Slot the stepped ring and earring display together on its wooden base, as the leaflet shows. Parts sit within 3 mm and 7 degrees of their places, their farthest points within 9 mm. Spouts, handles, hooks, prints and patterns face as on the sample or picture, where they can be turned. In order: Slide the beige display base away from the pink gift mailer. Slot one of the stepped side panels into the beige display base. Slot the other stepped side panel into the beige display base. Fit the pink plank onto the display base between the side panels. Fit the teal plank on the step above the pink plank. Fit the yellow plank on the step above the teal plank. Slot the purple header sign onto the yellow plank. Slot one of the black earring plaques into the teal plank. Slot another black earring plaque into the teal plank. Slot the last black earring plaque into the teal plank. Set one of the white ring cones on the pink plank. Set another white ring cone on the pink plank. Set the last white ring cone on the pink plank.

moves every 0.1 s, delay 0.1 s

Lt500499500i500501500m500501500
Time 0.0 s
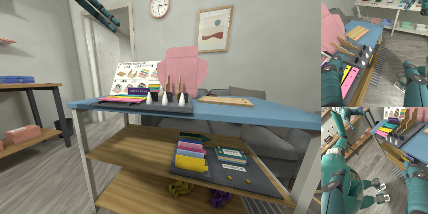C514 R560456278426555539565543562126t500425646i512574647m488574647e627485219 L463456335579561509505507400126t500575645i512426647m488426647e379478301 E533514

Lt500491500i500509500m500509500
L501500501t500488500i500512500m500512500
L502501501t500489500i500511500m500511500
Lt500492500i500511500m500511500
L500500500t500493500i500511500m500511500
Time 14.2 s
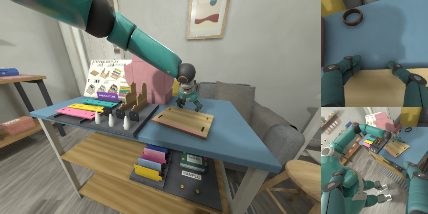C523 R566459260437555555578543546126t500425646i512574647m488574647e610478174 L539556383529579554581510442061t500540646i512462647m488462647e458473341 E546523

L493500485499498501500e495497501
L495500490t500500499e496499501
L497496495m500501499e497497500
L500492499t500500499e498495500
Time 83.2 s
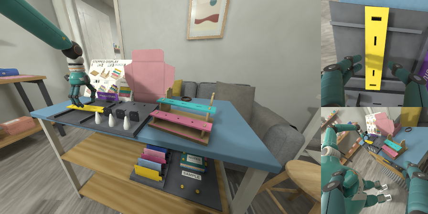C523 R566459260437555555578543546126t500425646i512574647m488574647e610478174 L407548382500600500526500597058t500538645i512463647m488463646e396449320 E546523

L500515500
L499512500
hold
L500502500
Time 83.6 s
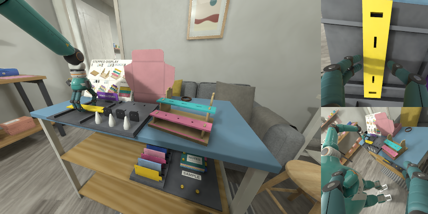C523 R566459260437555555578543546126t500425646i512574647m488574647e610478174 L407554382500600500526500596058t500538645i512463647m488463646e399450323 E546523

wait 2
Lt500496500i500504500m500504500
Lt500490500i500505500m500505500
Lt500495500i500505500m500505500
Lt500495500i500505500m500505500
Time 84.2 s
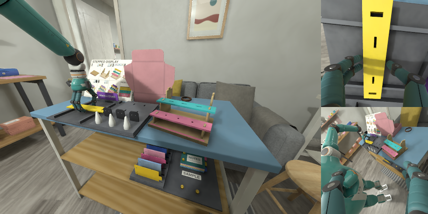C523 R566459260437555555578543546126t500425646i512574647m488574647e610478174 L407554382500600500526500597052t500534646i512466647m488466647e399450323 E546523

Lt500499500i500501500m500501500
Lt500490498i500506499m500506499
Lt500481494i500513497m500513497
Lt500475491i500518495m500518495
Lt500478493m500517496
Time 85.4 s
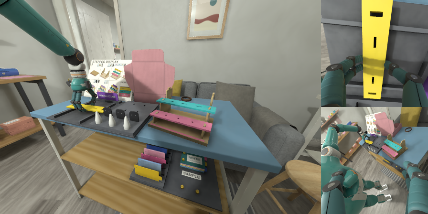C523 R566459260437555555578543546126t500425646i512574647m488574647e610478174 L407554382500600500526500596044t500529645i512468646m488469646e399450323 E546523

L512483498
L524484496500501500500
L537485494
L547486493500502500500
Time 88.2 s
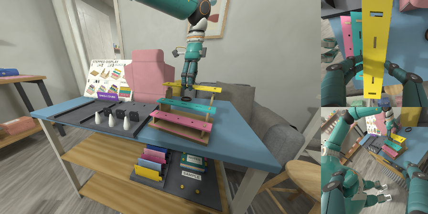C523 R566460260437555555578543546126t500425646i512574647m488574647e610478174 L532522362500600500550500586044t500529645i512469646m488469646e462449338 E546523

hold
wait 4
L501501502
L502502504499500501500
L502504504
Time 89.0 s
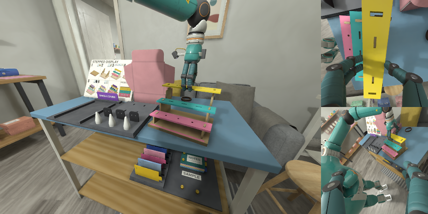C523 R566460260437555555578543546126t500425646i512574647m488574647e610478174 L532523362500600500550500586044t500529645i512469646m488469646e462449338 E546523

L501504503499500500500
L500504502
L500504501
L500505500
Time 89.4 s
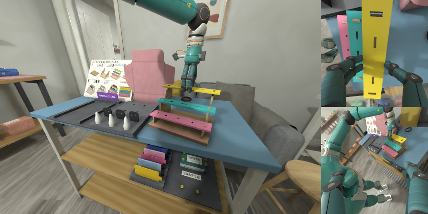C523 R566460260437555555578543546126t500425646i512574647m488574647e610478174 L532524363499600498550502586044t500529645i512469646m488469646e464451338 E546523

L500505500
L500505500
L500504500
L500503500
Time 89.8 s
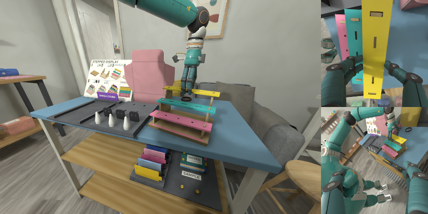C523 R566460260437555555578543546126t500425646i512574647m488574647e610478174 L532527364500600498550502586044t500529645i512469646m488469646e464452338 E546523

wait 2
Lt500490498i500508499m500508499
Lt500499500i500500501m500500501
Lt500501500i500499500m500498500
Lt500503500i500497500m500497500
Lt500503500i500497500m500497500
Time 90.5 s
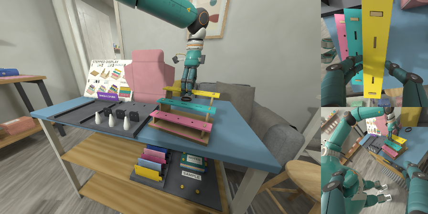C523 R566460260437555555578543546126t500425646i512574647m488574647e610478174 L532527364500600498550502586047t500531645i512467647m488467647e464452338 E546523

Lt500506500i500495500m500496500
Li500498500m500498500
hold
hold
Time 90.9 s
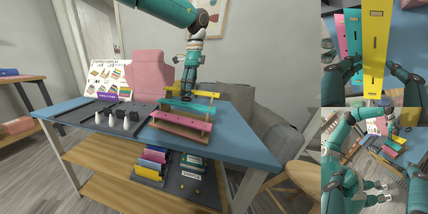C523 R566459260437555555578543546126t500425646i512574647m488574647e610478174 L532528364499600498550502586055t500536645i512463647m488464647e464452338 E546523

hold
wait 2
L500492500
L500486500
L497486500
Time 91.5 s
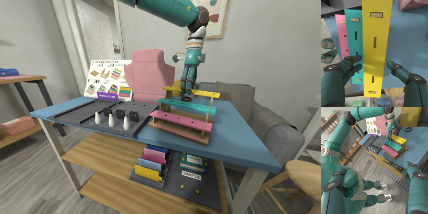C523 R566460260437555555578543546126t500425646i512574647m488574647e610478174 L532525364500600498550502586057t500537645i512463647m488464647e464452338 E546523

L491491499
L480495499
L471498499
L466500499
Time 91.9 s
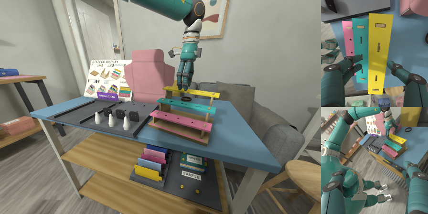C523 R566460260437555555578543546126t500425646i512574647m488574647e610478174 L526522363500600499551501586057t500537645i512463647m488464647e459449339 E546523

L467501499
L476504499
L486506499e489496499
L494507500e497499500
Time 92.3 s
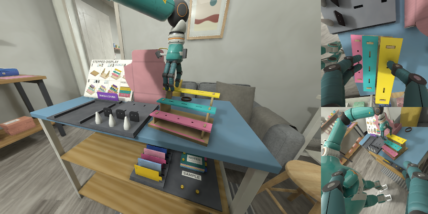C523 R566459260437555555578543546126t500425646i512574647m488574647e610478174 L515522363500600499550501586057t500537645i512463647m488464647e446448339 E546523

L499506500
L500508500
L499510500t500501501
Lt500502501
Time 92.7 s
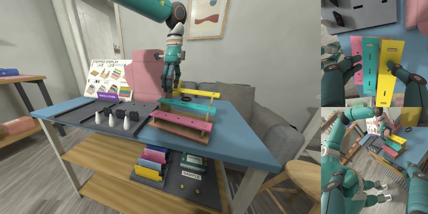C523 R566459260437555555578543546126t500425646i512574647m488574647e610478174 L514524363500600499550500586056t500537645i512463647m488464647e445447339 E546523

hold
hold
Lt500503502
L499508500
hold
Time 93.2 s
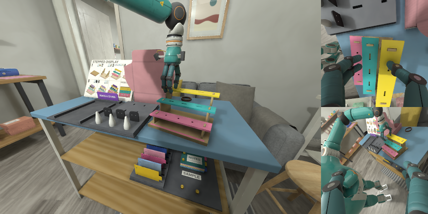C523 R566459260437555555578543546126t500425646i512574647m488574647e610478175 L514524363501600501550499586056t500536645i512463647m488464647e445447339 E546523

Lt500504502
L498509500497500502500
L497509501
Lt500505501
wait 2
L497509501t500506501
hold
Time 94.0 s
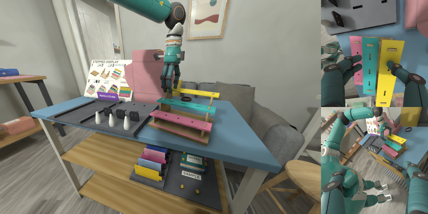C523 R566459260437555555578543546126t500425646i512574647m488574647e611478175 L513524364501600500550499586056t500537646i512463647m488464647e444447339 E546523

L497509502
L497509502
hold
Lt500506501
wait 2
L499501501t500493501i500509500m500509500
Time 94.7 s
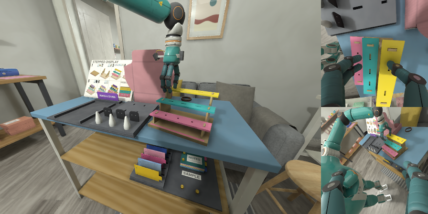C523 R566459260437555555578543546126t500425646i512574647m488574647e610478175 L513524364501600500551499586057t500537645i512463647m488464647e444447339 E546523

L500494501t500489500i500512500m500512500
L498487502i500512500m500512500
L493483504t500487499i500513499m500513499
L482491508t500496499i500503499m500503499
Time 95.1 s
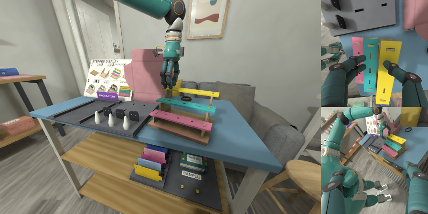C523 R566459260437555555578543546126t500425646i512574647m488574647e610478174 L512520364500600498550501586036t500528646i512474647m488475647e444446339 E546523

L474501513501499501500t500489497i500508498m500508498
L464508519503499503500t500495500i500504500m500504500
L458509522505498504500t500497501
L454510523507498505500t500500501i500501500m500501500
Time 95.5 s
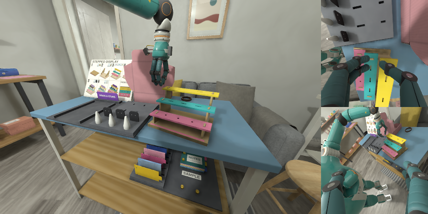C523 R566459260437555555578543546126t500425646i512574647m488574647e610478174 L499520371497600502549500587020t500519644i512482646m488482646e436446338 E546523

L454509523507498505500t500490497i500508498m500508498e477497494
L454509524507498505500t500497499i500502500m500502500e477498493
L454509524507498505500t500493498i500505499m500505499
L453511524507497505500t500505502i500497501m500497501
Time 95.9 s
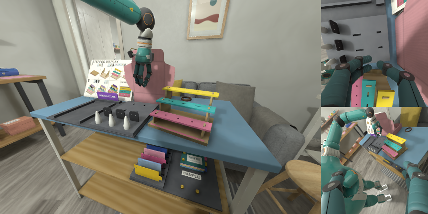C523 R566459260437555555578543546126t500425646i512574647m488574647e610478174 L479524381490599512547494588011t500514644i512486645m488486645e426446336 E546523

L453510524508497505500i500497501m500497501
L453510523508498505500t500505502
L454509523508498505500
L454509524507497505500
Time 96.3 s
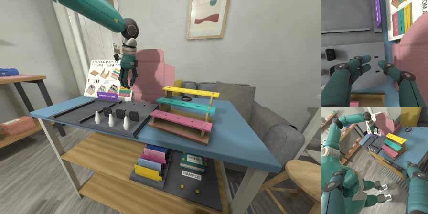C523 R566459260437555555578543546126t500425646i512574647m488574647e610478174 L459528392483596522544487589017t500518645i512483646m488484646e417447333 E546523

L454509524507497505500
L454510524508498505500
L454510524508498505500
L454509523507498505500
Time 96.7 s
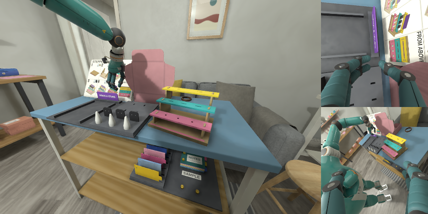C523 R566459260437555555578543546126t500425646i512574647m488574647e610478174 L438532403475591532541481589018t500518646i512483646m488483646e411449330 E546523

L457508522506498504500
L463507519504499502500e500502500
L471507515502499501500
L484509510
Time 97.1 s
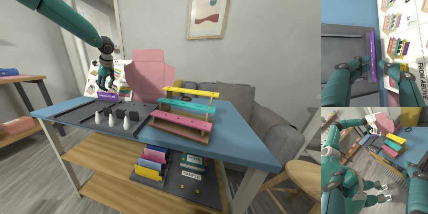C523 R566459260437555555578543546126t500425646i512574647m488574647e610478174 L421535412470588537540476588018t500518646i512483646m488483646e409451330 E546523

L492512504
L497508501
hold
hold
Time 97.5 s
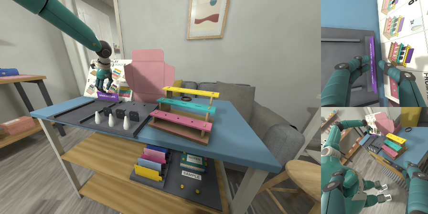C523 R566459260437555555578543546126t500425646i512574647m488574647e610478174 L417539414469587538540476589018t500518646i512483646m488483646e410452331 E546523

Lt500503500i500507500m500507500
hold
Lt500502500
hold
hold
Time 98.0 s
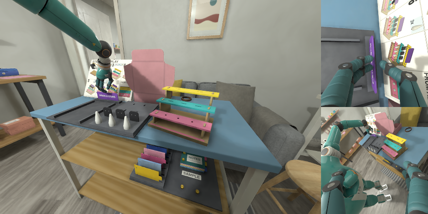C523 R566459260437555555578543546126t500425646i512574647m488574647e610478174 L418539414469587538540476589014t500521646i512490646m488490646e410452331 E546523

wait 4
L500505500
L500510500
L500514500
L500516500
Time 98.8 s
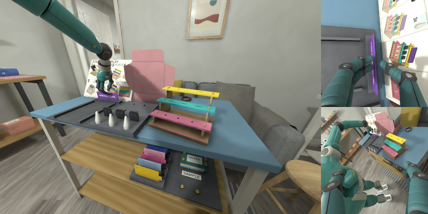C523 R566459260437555555578543546126t500425646i512574647m488574647e610478174 L418542414469587537540476589013t500521646i512490646m488490646e411453331 E546523

L499515499
L500511499
L500506500
hold
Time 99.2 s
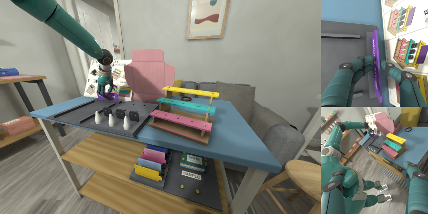C523 R566459260437555555578543546126t500425646i512574647m488574647e610478174 L418547413469587537540476589013t500521646i512490646m488490646e413455333 E546523

hold
hold
Lt500485498i500513494m500513494
hold
Lt500486498i500512494m500511494
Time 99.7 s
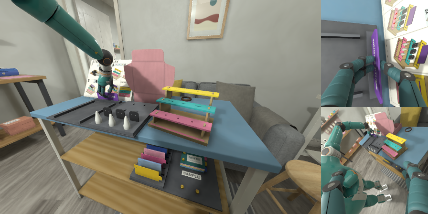C523 R566459260437555555578543546126t500425646i512574647m488574647e610478174 L418547414469587538540476589009t500518645i512492645m488492645e413455333 E546523

Lt500484495i500512493m500511493
Lt500482493i500514492m500514492
hold
hold
Li500514492
Lm500513493
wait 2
L500494500
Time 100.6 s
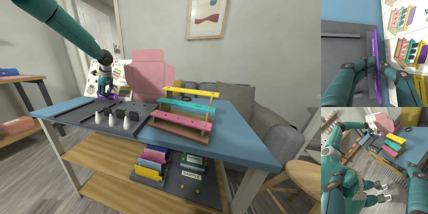C523 R566459260437555555578543546126t500425646i512574647m488574647e610478174 L418547414469587538540476589000t500512646i512496643m488497643e413455333 E546523

L500487500
L502479499
L505472497500501501500
L514467494
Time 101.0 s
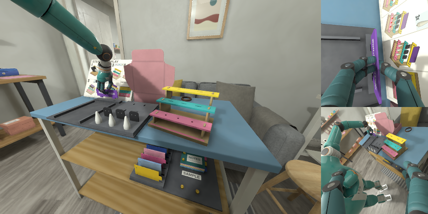C523 R566459260437555555578543546126t500425646i512574647m488574647e610478174 L418541413469587538540476588000t500512646i512496643m488497643e411453332 E546523

L523466490500501500500
L534472485500502500500
L542480481500502500500
L547486479500502500500
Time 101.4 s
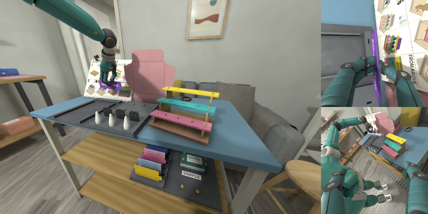C523 R566459260437555555578543546126t500425646i512574647m488574647e610478174 L430528408470587539543476587000t500512646i512496643m488497643e407449328 E546523

L549489479499503500500
L549490478499503500500e517494506
L549490478500503500500
L549489478500503500500
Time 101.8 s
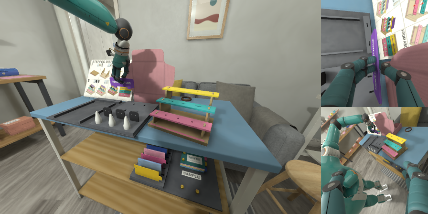C523 R566459260437555555578543546126t500425646i512574647m488574647e610478174 L451523398472587540546476585000t500512646i512496643m488497643e412447330 E546523

L548490478499503500500
L549490479499503500500
L549490479499503500500
L549489478500503499500
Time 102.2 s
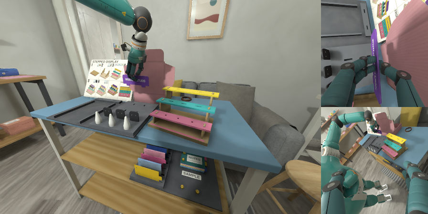C523 R566459260437555555578543546126t500425646i512574647m488574647e610478174 L469519390473587541550476584000t500512646i512496643m488497643e421445334 E546523

L549489478500503499500e532492506
L548490478
L549489479499502500500
L549490478499503500500
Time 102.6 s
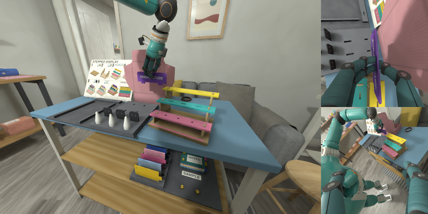C523 R566459260437555555578543546126t500425646i512574647m488574647e610478174 L490514380475588542553476582000t500512646i512496643m488497643e435443337 E546523

L549489478500503500500
L548489478500503500500
L547490479500503500500e541495496
L544491481500503500500e539495494
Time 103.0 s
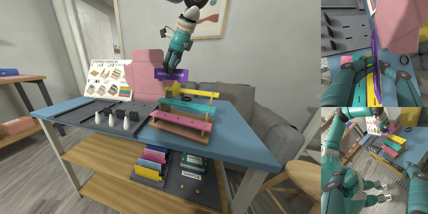C523 R566459260437555555578543546126t500425646i512574647m488574647e610478174 L514509370477588542557477579000t500512646i512496643m488497643e452442337 E546523

L539494483e535498493
L530502487
L520511491500501499500
L510518495
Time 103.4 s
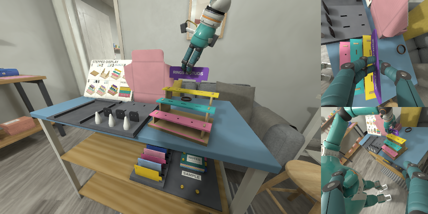C523 R566459260437555555578543546126t500425646i512574647m488574647e610478174 L529508363478588542558477578000t500512646i512496643m488497643e468441335 E546523

L504517499
L501510500
hold
hold
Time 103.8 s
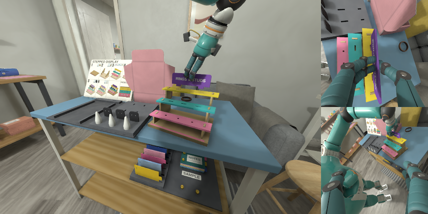C523 R566459260437555555578543546126t500425646i512574647m488574647e610478174 L531514362479588543559477578000t500512646i512496643m488497643e471444335 E546523

L499501500
hold
hold
hold
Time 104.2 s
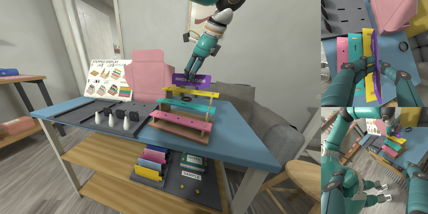C523 R566459260437555555578543546126t500425646i512574647m488574647e610478174 L531514362479588543559477577000t500512646i512496643m488497643e470444335 E546523

hold
L501504500500499501500
L501508500
L501508500
L500505501500500501500
L500505500
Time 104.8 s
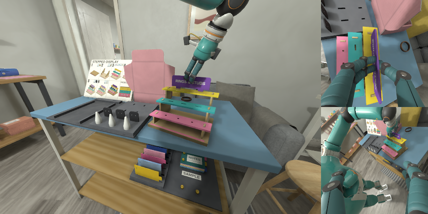C523 R566460260437555555578543546126t500425646i512574647m488574647e610478174 L531516362478588542558477578000t500512646i512496643m488497643e472446335 E546523

L500505500
L500505500
L500505500
L500505500
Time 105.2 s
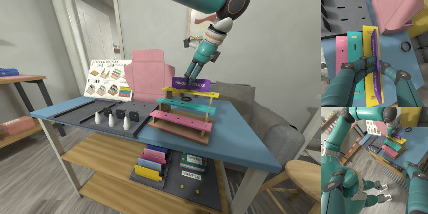C523 R566459260437555555578543546126t500425646i512574647m488574647e610478174 L531518362477588542558478578000t500512646i512496643m488497643e472447335 E546523

L500504500
L500504500
hold
hold
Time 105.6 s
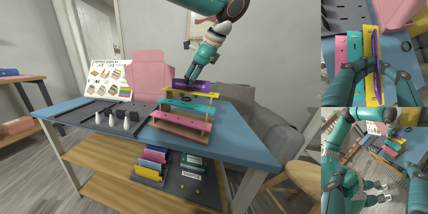C523 R566460260437555555578543546126t500425646i512574647m488574647e610478174 L531519362477588542558477578000t500512646i512497643m488497643e473448335 E546523

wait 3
Lt500491497i500507497m500506497
Lt500499500i500501500m500501500
Lt500501500i500498500m500499500
Lt500502499i500497500m500497500
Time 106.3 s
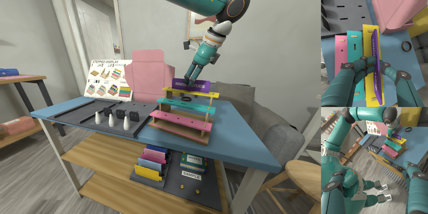C523 R566460260437555555578543546126t500425646i512574647m488574647e610478174 L531519362477588542558478578000t500513647i512497643m488497643e473448335 E546523

Lt500503499i500496500m500496500
Lt500505499i500492501m500492501
Li500491502m500490502
Lt500502499i500492503m500492503
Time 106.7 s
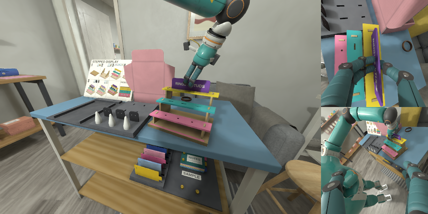C523 R566459260437555555578543546126t500425646i512574647m488574647e610478174 L531520362477588542558478578007t500517646i512493643m488493643e473448335 E546523

Li500495502m500494502
L500495500t500499500i500497502m500497502
L500487500t500499500i500498501m500498501
L496482499
